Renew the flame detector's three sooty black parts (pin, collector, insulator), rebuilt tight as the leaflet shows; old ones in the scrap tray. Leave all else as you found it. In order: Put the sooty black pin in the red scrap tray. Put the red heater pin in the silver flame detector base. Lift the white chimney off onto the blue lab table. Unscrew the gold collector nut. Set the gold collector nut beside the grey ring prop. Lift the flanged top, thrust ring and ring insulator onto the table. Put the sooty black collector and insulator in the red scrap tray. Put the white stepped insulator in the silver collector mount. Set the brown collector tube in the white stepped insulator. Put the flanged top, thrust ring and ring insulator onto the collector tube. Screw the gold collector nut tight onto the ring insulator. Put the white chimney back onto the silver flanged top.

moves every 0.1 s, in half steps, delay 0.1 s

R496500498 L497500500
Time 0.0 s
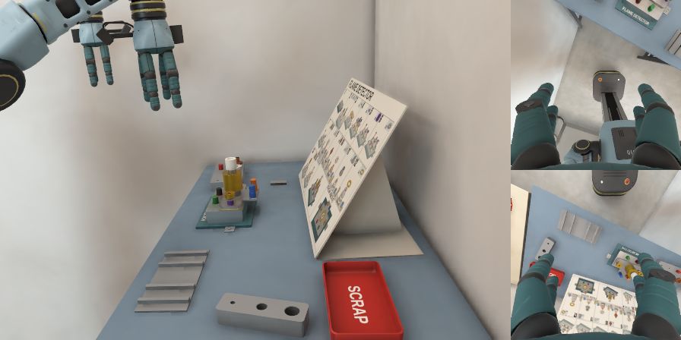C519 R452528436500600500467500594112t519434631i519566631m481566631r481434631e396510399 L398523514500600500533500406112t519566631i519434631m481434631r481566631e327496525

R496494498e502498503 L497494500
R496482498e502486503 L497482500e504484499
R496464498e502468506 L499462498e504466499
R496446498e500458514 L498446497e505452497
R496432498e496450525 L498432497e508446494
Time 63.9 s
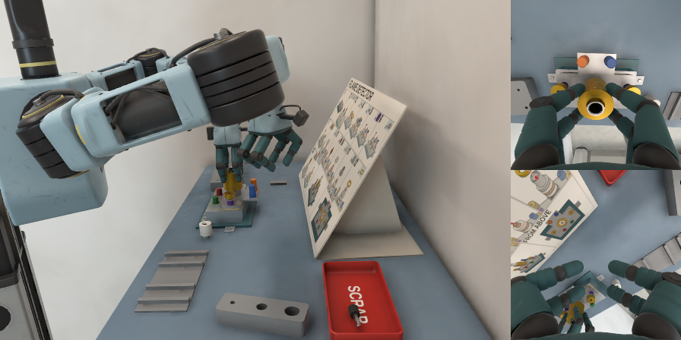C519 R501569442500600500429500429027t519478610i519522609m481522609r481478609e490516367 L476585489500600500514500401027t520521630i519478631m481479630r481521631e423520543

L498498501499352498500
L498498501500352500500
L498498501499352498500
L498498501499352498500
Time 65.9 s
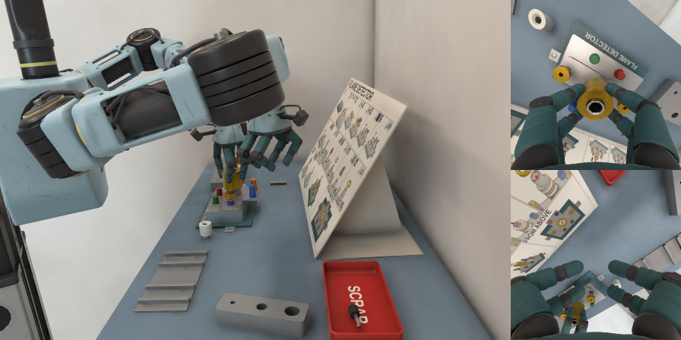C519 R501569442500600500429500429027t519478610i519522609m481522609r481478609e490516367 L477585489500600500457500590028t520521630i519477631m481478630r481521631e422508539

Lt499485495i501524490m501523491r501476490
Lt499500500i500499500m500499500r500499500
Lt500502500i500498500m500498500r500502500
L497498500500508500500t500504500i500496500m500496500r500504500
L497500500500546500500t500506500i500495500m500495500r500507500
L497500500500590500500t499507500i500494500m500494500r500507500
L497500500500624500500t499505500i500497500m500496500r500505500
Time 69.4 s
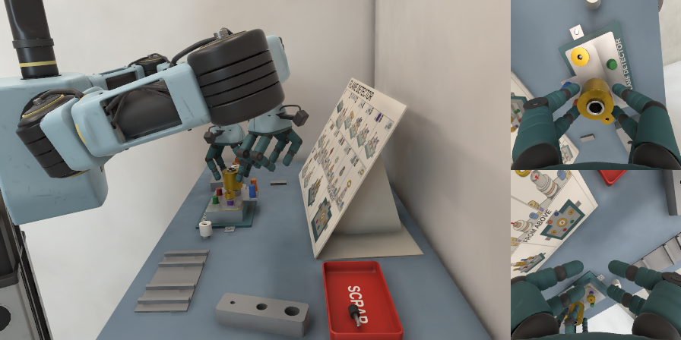C519 R501569442500600500429500429027t519478610i519522609m481522609r481478609e490516367 L477585489501600500416501554044t519530631i519470631m481470631r481530631e423525544

hold
hold
hold
Lt500496500i500505500m500504500r500495500
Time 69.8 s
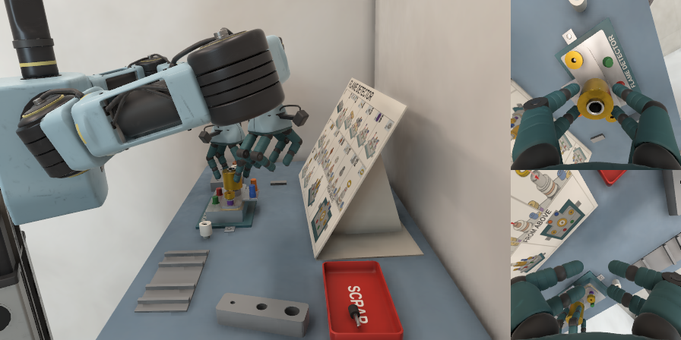C519 R501569442500600500429500429027t519478610i519522609m481522609r481478609e490516367 L476585489501600500419501559043t519530631i519470631m481470631r481530631e423525544

hold
L498500501500498500500t500496500r500495500
L498500501500490500500t500496500i500505500m500504500r500495500
L498500501500454500500t500496500m500504500r500495500
L497498500500412500500t500496500i500499500r500495500e502490496
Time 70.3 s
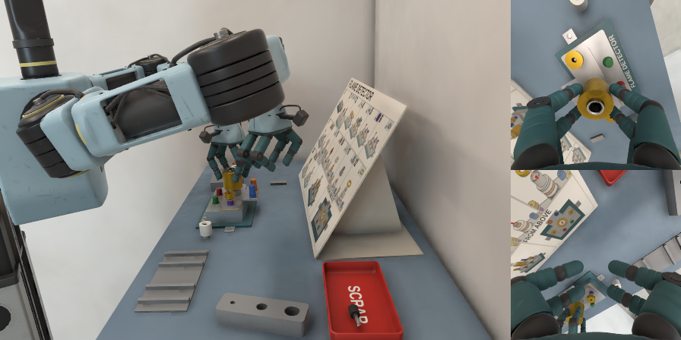C519 R501569442500600500429500429027t519478610i519522609m481522609r481478609e490516367 L476585489501600500417500556033t519525631i519475631m481475631r481524631e423525544

L497498500500376500500t500496499i500508498m500507499r500492498
L497498500500360500500t500484495i500527490m500525491r500474490
L500500500499354498500t500474488i500541478m500540479r500460477
L498498501499354498500t500471485i500544473m500542474r500457472
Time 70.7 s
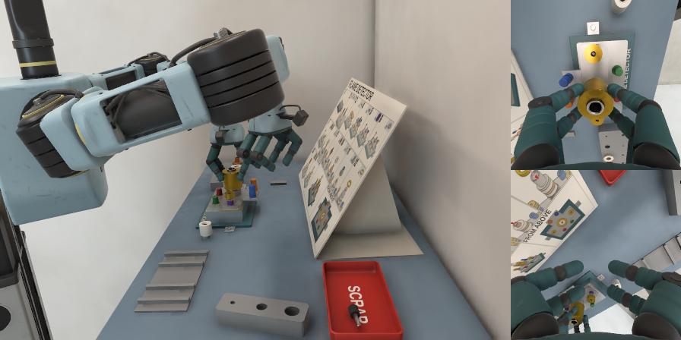C519 R501569442500600499429500429027t519478610i519522609m481522609r481478609e490516367 L476585489500600500400500494029t519522630i519477631m481478631r481522631e423523544

L497498500499354498500t499472486m500541475e499488498
L498498501500354500500t499473487i500542474r500458473
L498498501498352501500
L498498501497352500500
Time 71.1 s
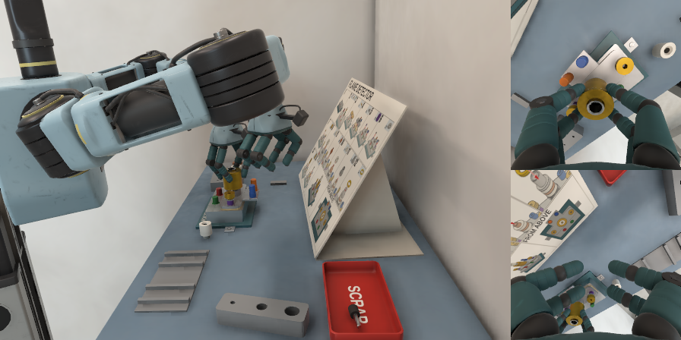C519 R501569442500600500429500429027t519478610i519522609m481522609r481478609e490516367 L476585489500600500436501423027t520521630i519478631m481479630r481521631e423522543

L498498501499352498500
L498498501499354498500e501484494
L498498501500354500500
L498498501499354498500
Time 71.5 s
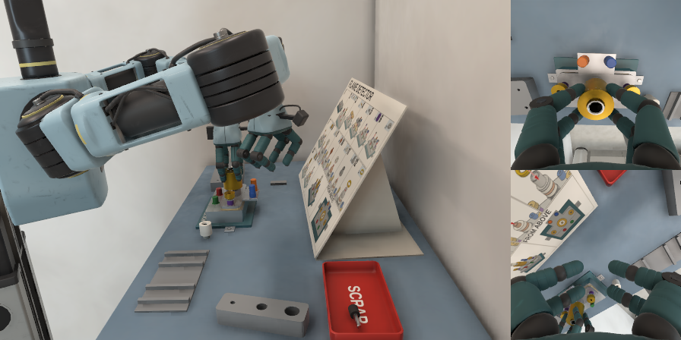C519 R501569442500600500429500429027t519478610i519522609m481522609r481478609e490516367 L476585489500600500514500401027t520521630i519478631m481479630r481521631e423520543

L498498501499352498500
L498498501499352498500
L498498501499352498500
L498498501500354500500e499484496
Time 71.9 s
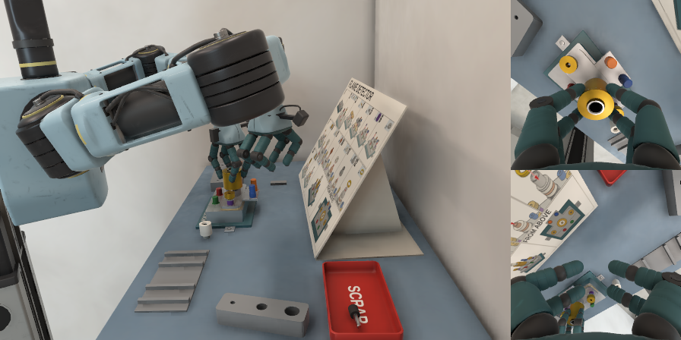C519 R501569442500600500429500429027t519478610i519522609m481522609r481478609e490516367 L477585489500600500582500443027t520521630i519478631m481479630r481521631e423518542

L497498502499354498500
L497498502500354500500
L497498502500352500500
L497498502500352500500e500480493
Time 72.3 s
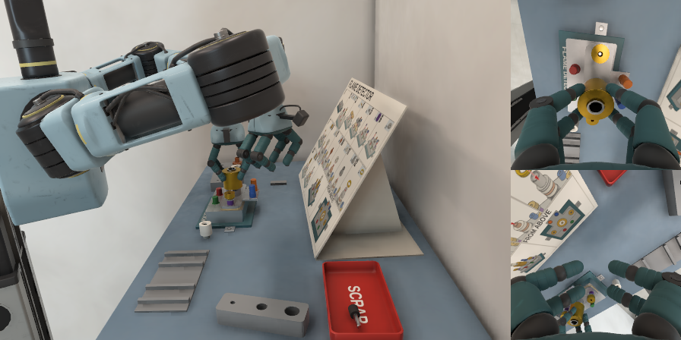C519 R501570442500600500429500429027t519478610i519522609m481522609r481478609e490516367 L477585489500600500598500522027t520521630i519478630m481479630r481521631e423515542

L497498502499352498500
L496498501500354500500
L496498501500354500500
L496498501500354500500
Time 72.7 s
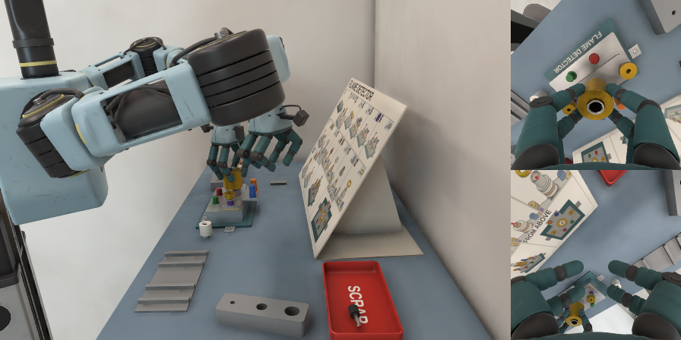C519 R501570442500600500429500429027t519478610i519522609m481522609r481478609e490516367 L477585489500600499550500587027t520521630i519478630m481479630r481521631e423512541

L496498501500354500500e499476488
L496498501500360500500
L497498500500398500500
hold
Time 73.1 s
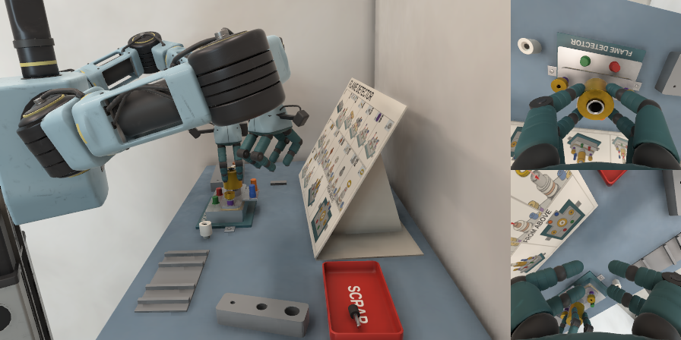C519 R501570442500600499429500429027t519478610i519522609m481522609r481478609e490516367 L476585489500600500472500596027t520521630i519478630m481479630r481521631e422508539

hold
Lt498476489i501540477m501538478r501461476
Lt498482493i501532484m501531485r501468484
Li501532484m501530485r501469484
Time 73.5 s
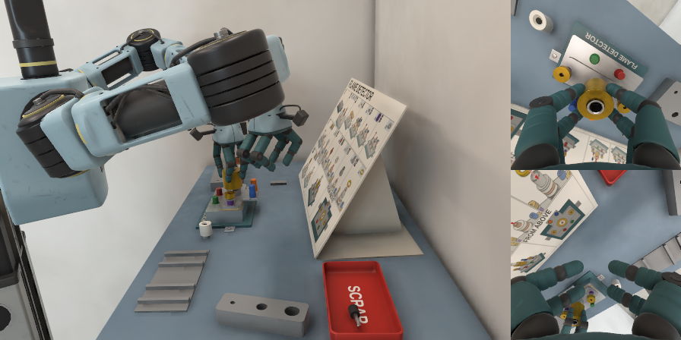C519 R501569442500600500429500429027t519478610i519522609m481522609r481478609e490516367 L477585489501600500458500591027t519521630i519478631m481478630r481521631e422508539

Lt500491497i501517494m501516494r501483494
Lt501499500i500501500m500501500r500499500
Lt500501500i500498500m500498500r500502500
Lt500503500i500496500m500496500r500503500
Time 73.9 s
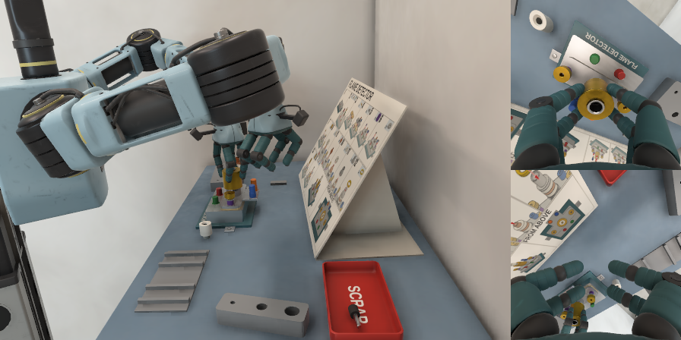C519 R501569442500600500429500429027t519478610i519522609m481522609r481478609e490516367 L477585489501600500458500591030t520523630i519476631m481477631r481523631e422508539

L497500500500520500500t499505500i500495500m500495500r500506500
L497500500500556500500t499506501i500495500m500495500r500507500
L498500501502592499500r500505500
L497498502502612499500i500498500r500502500
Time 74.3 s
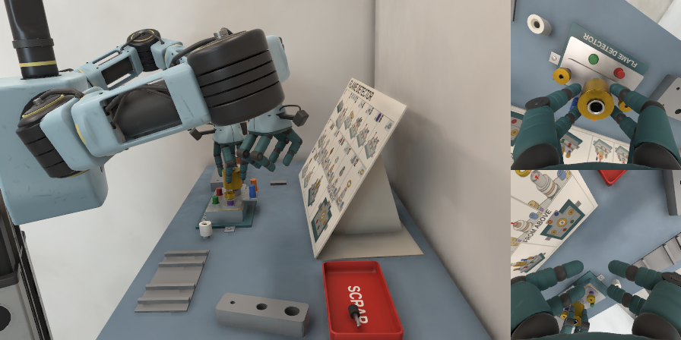C519 R501569442500600500429500429027t519478610i519522609m481522609r481478609e490516367 L477585489500600500473501596041t519528631i519471631m481472631r481529631e422509540

L497498500502620499500
L497498500500622500500
L497500500500622500500
L498500501500622500500
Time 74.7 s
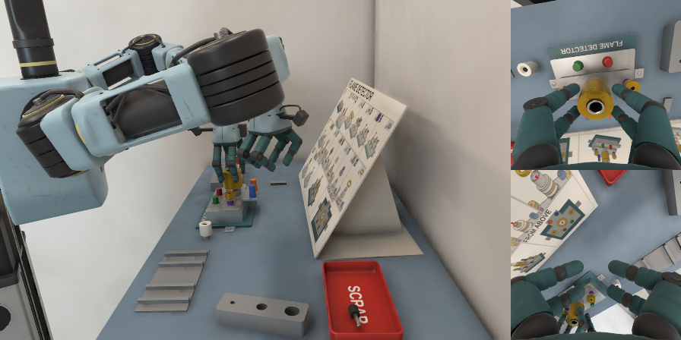C519 R501569442500600500429500429027t519478610i519522609m481522609r481478609e490516367 L477585489501600500539500592043t519530631i519470631m481471631r481530631e423512541

L498500501502602499500
L498500501502566499500
L497498500
hold
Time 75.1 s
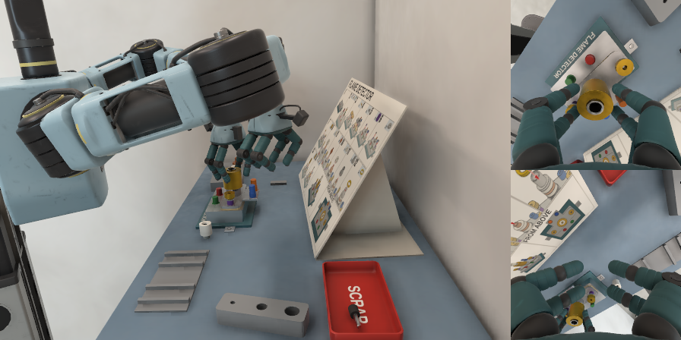C519 R501569442500600500429500429027t519478610i519522609m481522609r481478609e490516367 L477585489501600500580500560043t519530631i519470631m481471631r481530631e423514542

hold
hold
Lt500495500i500505500m500504500r500495500
hold
L497500500500498500500t500495500r500495500
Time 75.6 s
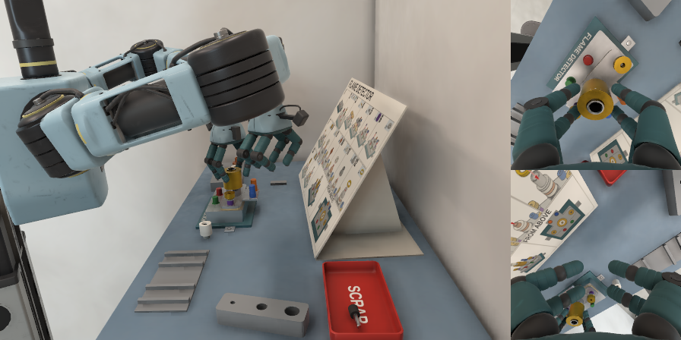C519 R501569442500600500429500429027t519478610i519522609m481522609r481478609e490516367 L477585489501600500581499559037t519526631i519473631m481473631r481527631e423514542

L497500500500490500500t500495500i500505500m500504500r500495500
L497500500500454500500t500495500m500504500r500495500e501488494
L497498500500414500500t500499500i500500501m500500501r500499500
L497498500500380500500t500489496i500517494m500517495r500482494
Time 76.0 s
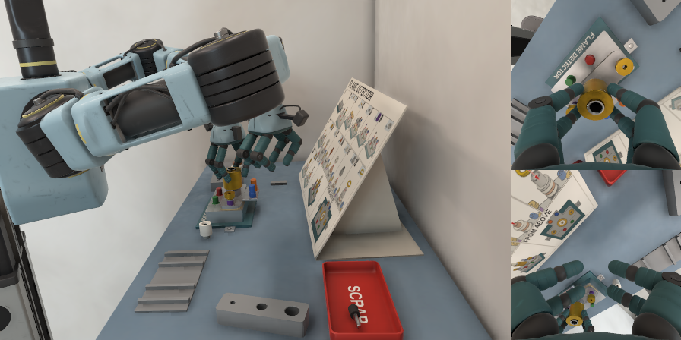C519 R501569442500600499429500429027t519478610i519522609m481522609r481478609e490516367 L477585489501600500568499574032t519523631i519475631m481474631r481524631e423513541

L497500500498364501500t500478491i500534484m500534485r500466484
L498498501500358500500t500470485i500544473m500544474r500456473
L498498501500364500500i500542474
L497494500500402500500t499473486
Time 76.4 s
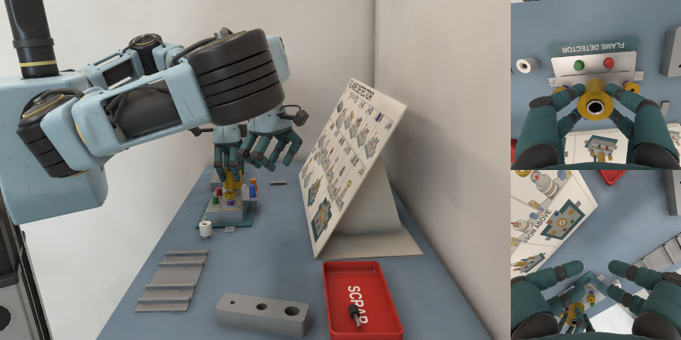C519 R501569442500600499429500429027t519478610i519522609m481522609r481478609e490516367 L476585489500600500497500600026t520520630i519478630m481478631r481521631e423510540

L497490500499444498500t499474487i500542474
hold
hold
hold
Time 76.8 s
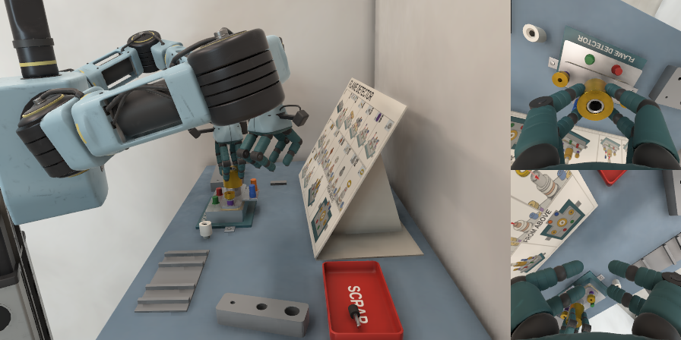C519 R501569442500600500429500429027t519478610i519522609m481522609r481478609e490516367 L476584489501600500473500596025t520520629i519478630m481477631r481521631e422509540

hold
L497486500
L497472500
L497452500e491476494
L498436501
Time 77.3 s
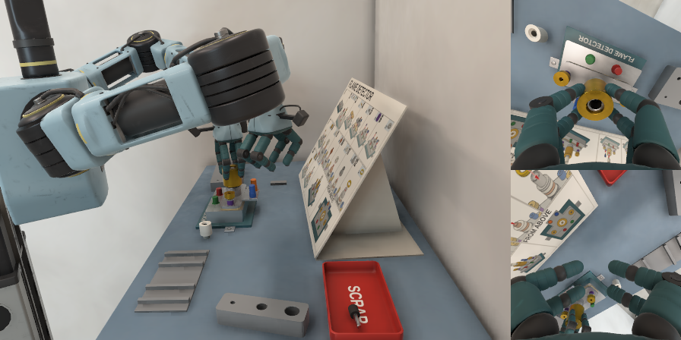C519 R501570442500600500429500429027t519478610i519522609m481522609r481478609e490516367 L476582489501600500473500596025t520520629i519478630m481477631r481521631e421508540

L500434503
L502440510
L510458532
L521476558
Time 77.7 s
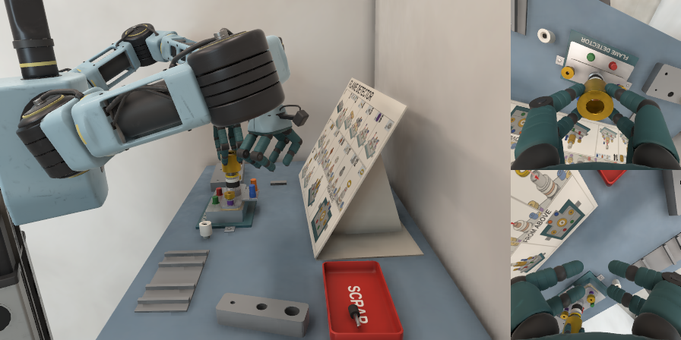C519 R501569442500600500429500429027t519478610i519522609m481522609r481478609e490516367 L477572490501600500473500596025t520520629i519478630m481477631r481521631e419504540

L532496588
L542512610
L546524622
L548532625
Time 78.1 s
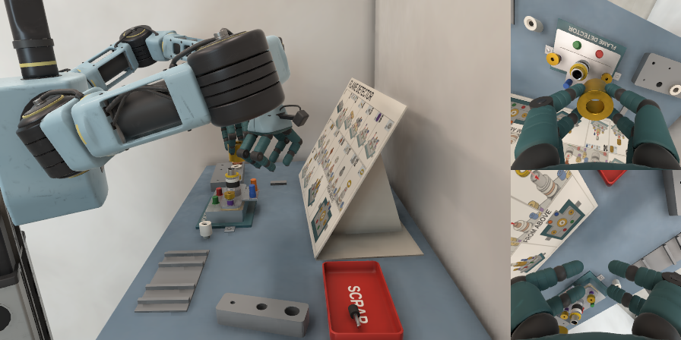C519 R501569442500600500429500429027t519478610i519522609m481522609r481478609e490516367 L483571504501600499473501596025t520520629i519478630m481477631r481521631e417507544

L548538625
L547542623
L546548622
L545554620
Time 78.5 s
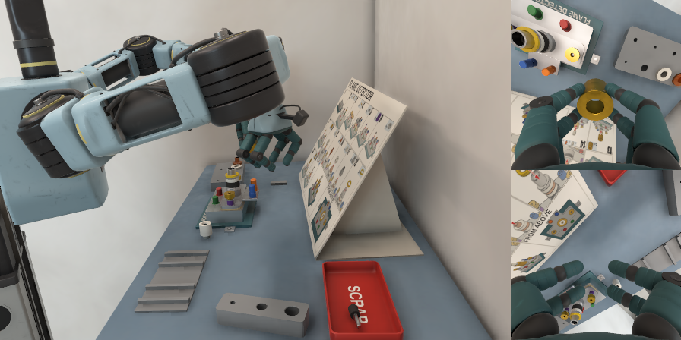C519 R501569442500600500429500429027t519478610i519522609m481522609r481478609e490516367 L491578524500600499473501596025t520520629i519478630m481478631r481521631e418514546

L544562616
L542570610
L535578592502502499500
L528584571
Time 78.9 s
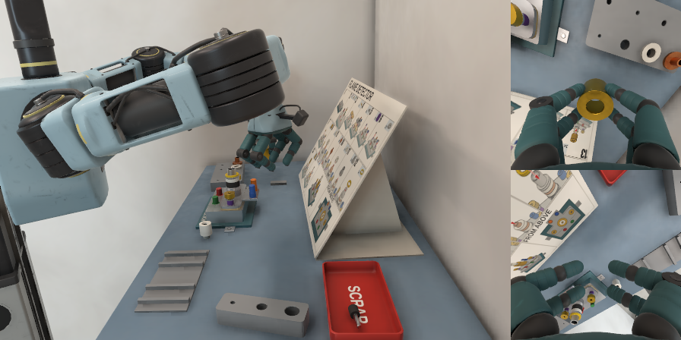C519 R501569442500600499429500429027t519478610i519522609m481522609r481478609e490516367 L499588543500600499473501596025t520520629i519478630m481478631r481521631e423523544

L515576543t498475488i501542474m501542474r501458474
L508562521
L502540506
L500524500
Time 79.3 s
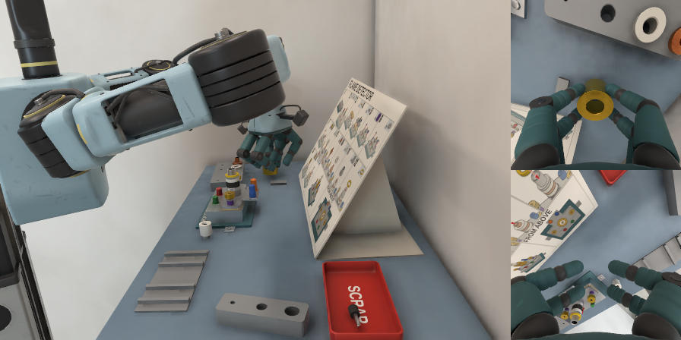C519 R501569442500600499429500429027t519478610i519522609m481522609r481478609e490516366 L502600550500600499474501597026t519520630i519478630m481477631r481521631e427530541

L498512497502500499500
hold
hold
hold
